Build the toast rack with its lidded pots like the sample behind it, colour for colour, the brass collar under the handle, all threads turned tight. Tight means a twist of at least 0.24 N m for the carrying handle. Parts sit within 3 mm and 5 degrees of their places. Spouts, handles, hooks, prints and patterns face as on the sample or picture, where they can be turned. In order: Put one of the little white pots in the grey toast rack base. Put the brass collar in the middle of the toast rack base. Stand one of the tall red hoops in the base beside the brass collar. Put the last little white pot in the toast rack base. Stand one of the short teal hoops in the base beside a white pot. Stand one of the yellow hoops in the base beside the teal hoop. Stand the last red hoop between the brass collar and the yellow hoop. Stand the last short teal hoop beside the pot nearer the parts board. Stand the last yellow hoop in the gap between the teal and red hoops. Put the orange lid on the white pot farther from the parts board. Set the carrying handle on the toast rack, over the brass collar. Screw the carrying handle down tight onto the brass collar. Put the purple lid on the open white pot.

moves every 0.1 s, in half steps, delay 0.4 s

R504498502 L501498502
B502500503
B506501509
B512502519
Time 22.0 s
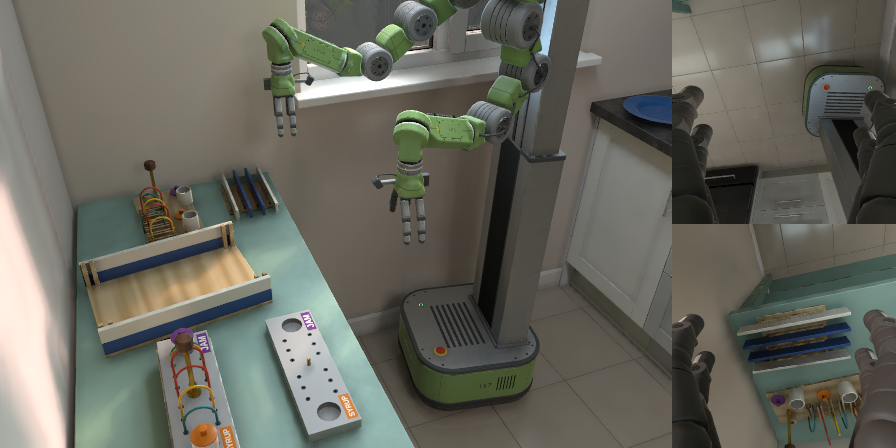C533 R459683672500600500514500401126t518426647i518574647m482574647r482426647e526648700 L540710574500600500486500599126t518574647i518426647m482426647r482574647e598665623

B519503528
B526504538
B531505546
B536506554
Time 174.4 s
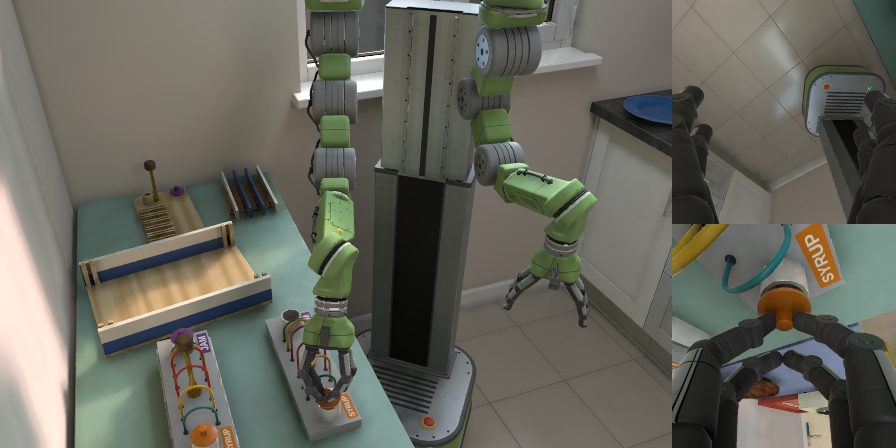C533 R489720445493588454598498481011t518487647i518514646m482506645r482491645e495659551 L603710491500600500407500538126t518574647i518426647m482426647r482574647e590665566

Rt500497500i500501499m500503500r500497500
Rt500497500i500502500m500503500r500497500
Rt500494500i500505500m500507501r500495501
Rt501495500i500503500m500507501
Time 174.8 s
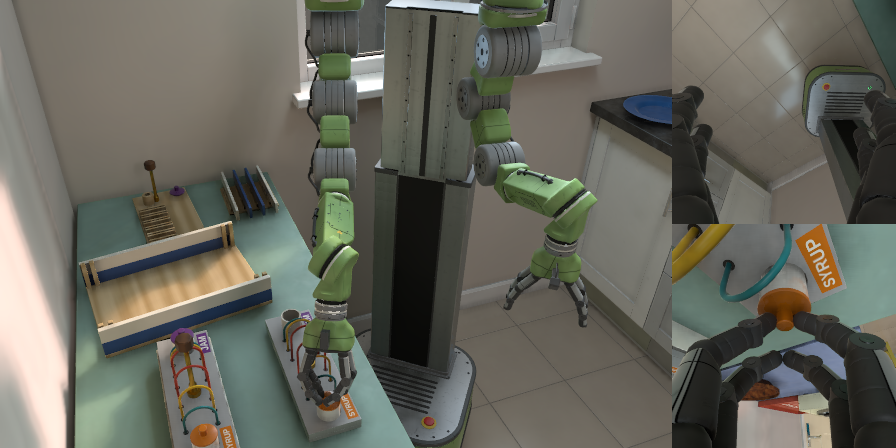C533 R489721445493588454598498480013t518487647i518516647m482507645r482490645e495659551 L603710491500600500407500538126t518574647i518426647m482426647r482574647e590665566

Ri500501500m500507501r500496501
Ri500498500m500504501
Rt500499500
Rt500500499i500499500
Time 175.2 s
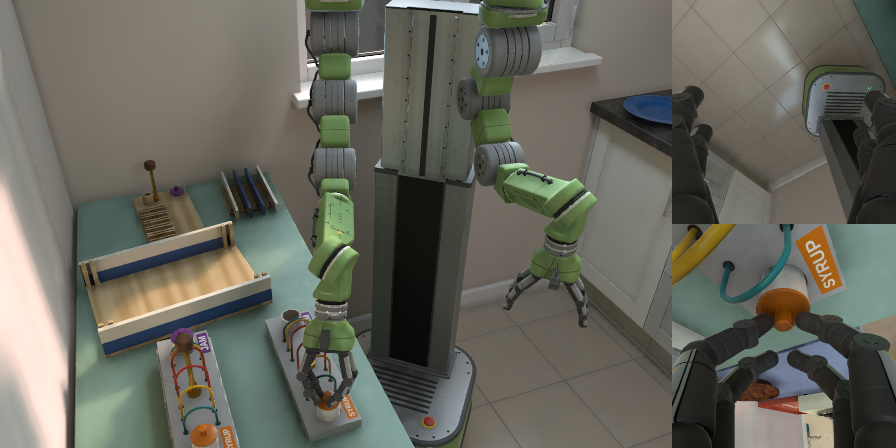C533 R489721445493588454598498481021t518482647i518519647m482513645r482485646e495659551 L603710491500600500407500538126t518574647i518426647m482426647r482574647e590665565

Rm500501500
hold
Rt500501500
R498496504
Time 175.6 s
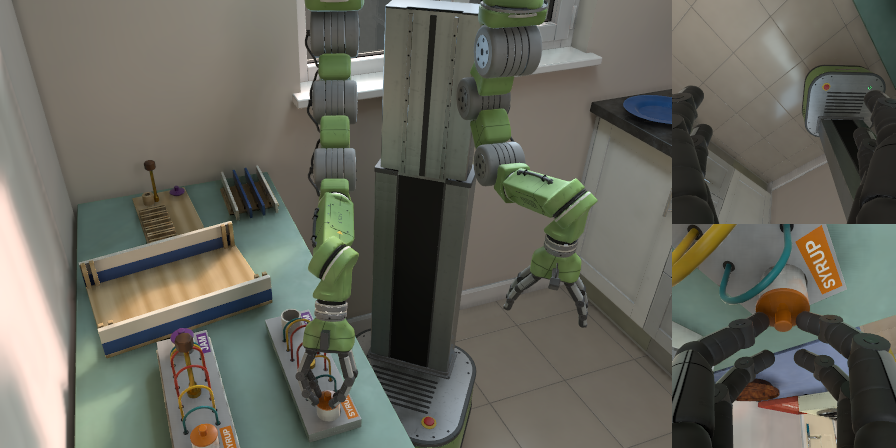C533 R489721445493588454598498481021t518481647i518518646m482517646r482483646e495659551 L603710491500600500407500538126t518574647i518426647m482426647r482574647e590665566

R498486504
R498472504
R498460504500502500500
R497452507500504500500
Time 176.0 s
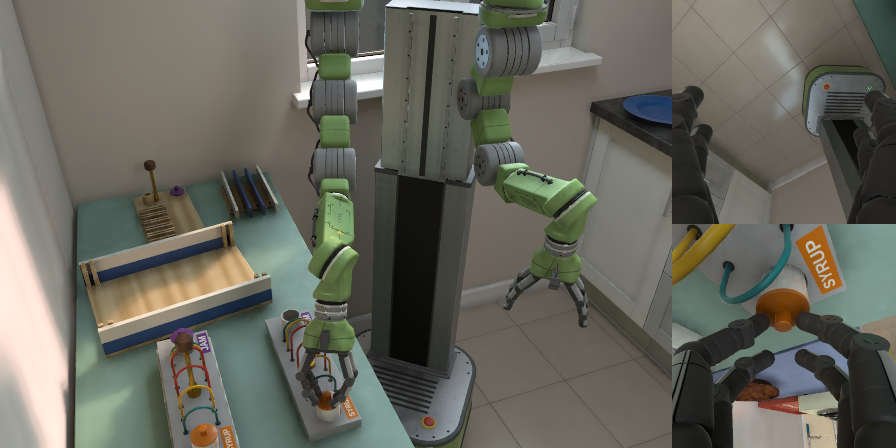C533 R489721445493588454598498481020t518482646i518518646m482517646r482483646e495659551 L603710491500600500407500538126t518574647i518426647m482426647r482574647e590665566

R498450515504512500500
R495454526506522499500
R492462533508528498500
R490472541512534497500t500502500i500498500m500498500r500502500
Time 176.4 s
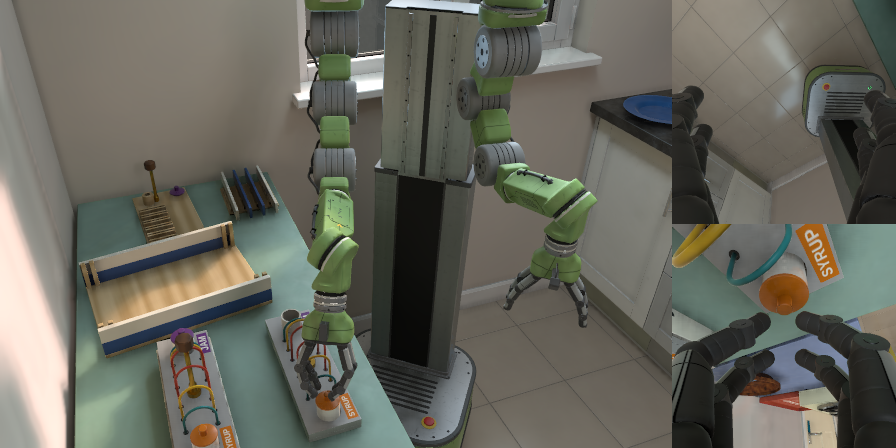C533 R489713445492588454598498479020t518482646i518518646m482517646r482483646e495659552 L603710491500600500407500538126t518574647i518426647m482426647r482574647e590665566

R488476545514536496500t500501500
R487480548513536494500t500504499i500493498m500493498r500507498
R487482548510536494500t500500501i500499500m500501500r500499500
R485480549510536494500t500503500i500496499m500496499r500503499
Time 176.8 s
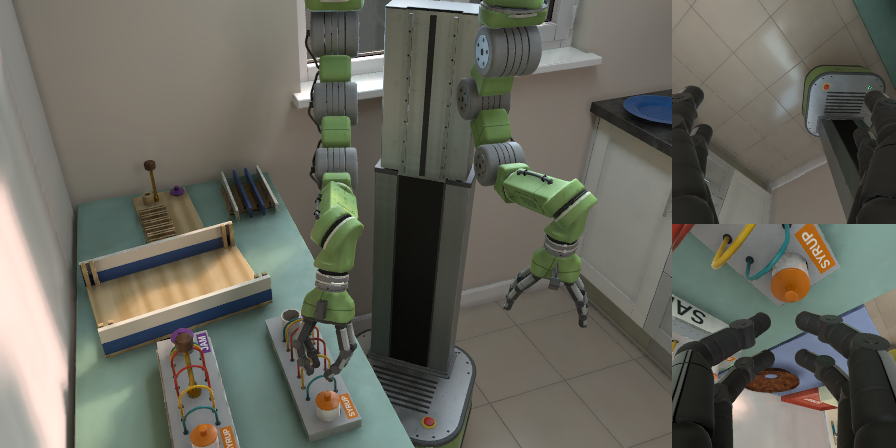C533 R487706452485591461592498461019t518482646i518517646m482517646r482483646e497660553 L603710491500600500407500538126t518574647i518426647m482426647r482574647e590665566

R486484551512536493500t500500501i500501501m500501501r500498501
R485484549512538493500t500502500i500498500m500498500r500502500
R485486549510536494500t500500501i500502501m500501501r500499501
R485488549509536492500
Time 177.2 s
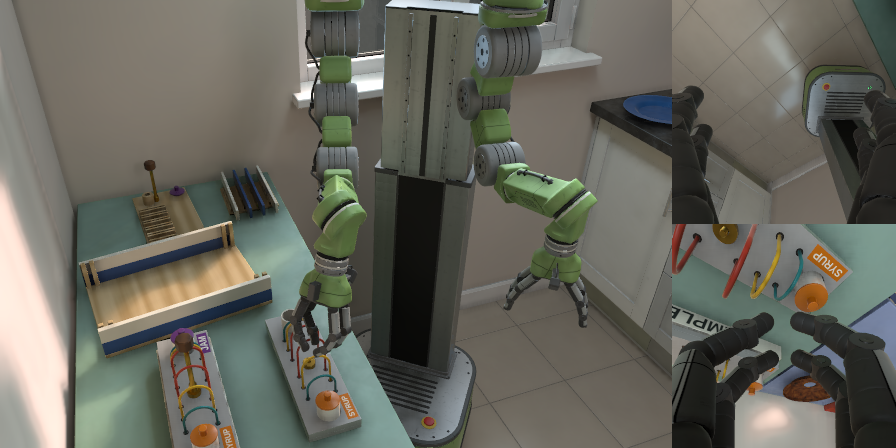C533 R485702462481594473578498438013t518485646i518513646m482514646r482486645e497660555 L603710491500600500407500538126t518574647i518426647m482426647r482574647e590665565

R485492549508536490500
R484494547508536490500t500500499m500501500
R486502542508532490500
R490512534506528491500
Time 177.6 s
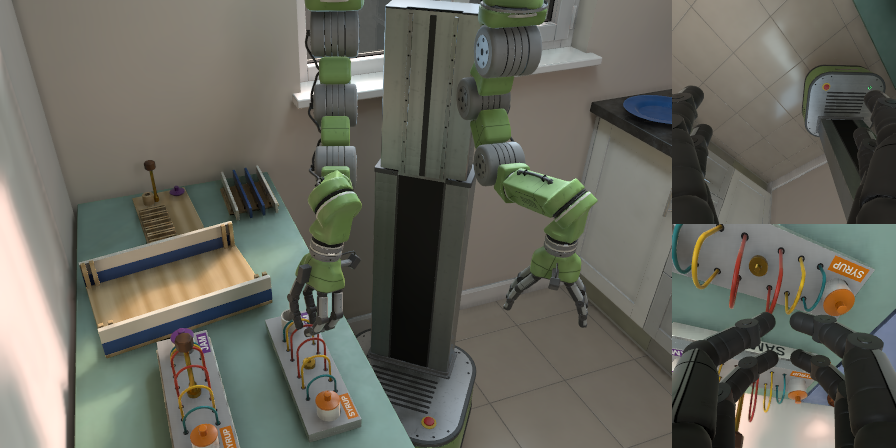C533 R482699473481597485559499419012t518486647i518514646m482514646r482486646e495660556 L603710491500600500407500538126t518574647i518426647m482426647r482574647e590665565

R493528523504520495500
R495542515503510498500
R498530508502504499500
hold
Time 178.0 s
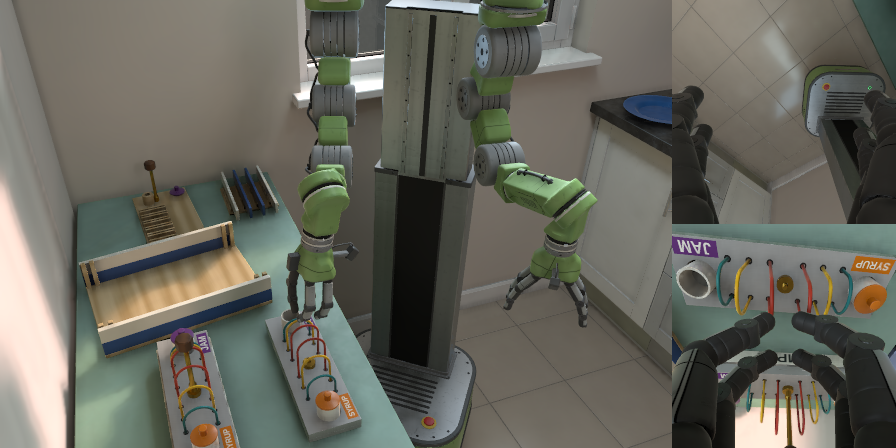C533 R480699481485599493538499408013t518486646i518514647m482514646r482486646e493662559 L603710491500600500407500538126t518574647i518426647m482426647r482574647e590665565

R499500503
hold
R498500504
R500512504
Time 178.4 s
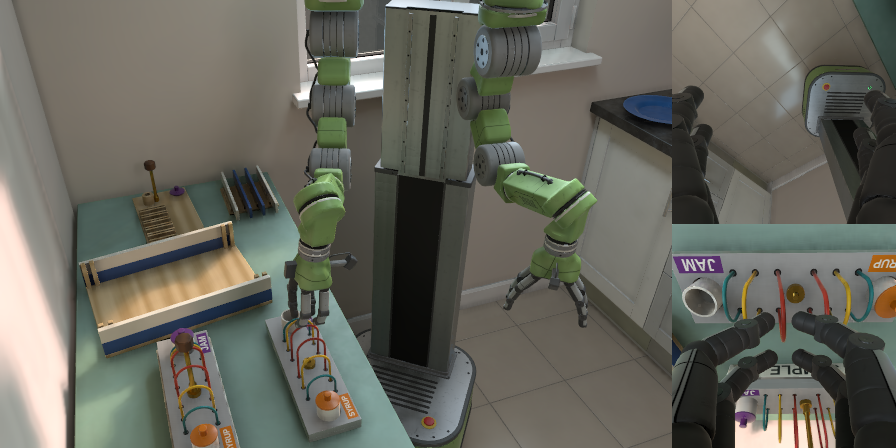C533 R479705483486599495534500406013t518486646i518514647m482515646r482486646e493664560 L603710491500600500407500538126t518574647i518426647m482426647r482574647e590665565

R500526504499500498500
R500532504
R499528503
R499516503500500500500
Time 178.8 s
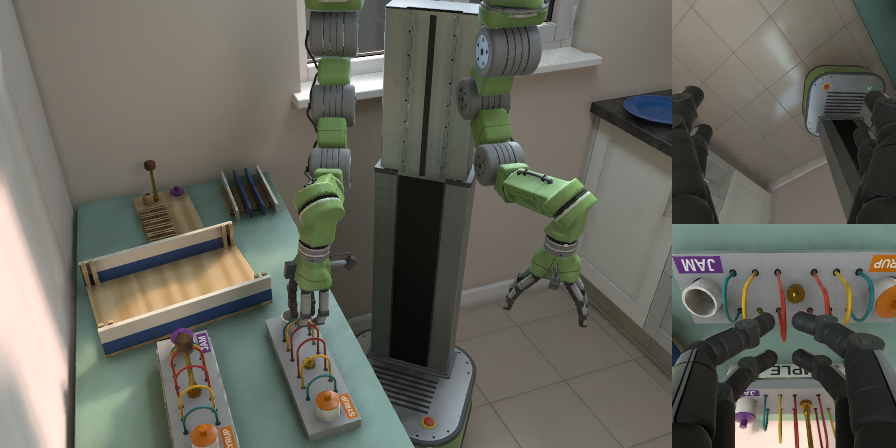C533 R479707483486599495534500406013t518486646i518514647m482515646r482486646e493664561 L603710491500600500407500538126t518574647i518426647m482426647r482574647e590665565

hold
hold
Rt500502500i500497500m500498500r500502500
Rt500504500i500495500m500496500r500504500
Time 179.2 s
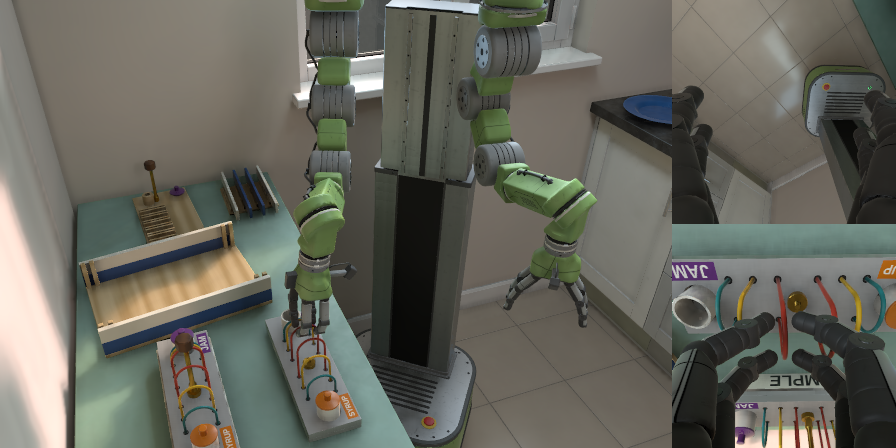C533 R479713483487599495534500406013t518486646i518514647m482515646r482486646e493666562 L603710491500600500407500538126t518574647i518426647m482426647r482574647e590665565

Ri500495500m500496500r500504500
Rt500504500i500495500m500495500r500504500
Rt500504500i500495500m500495500r500504500
Rt500504500i500497500m500495500r500505500
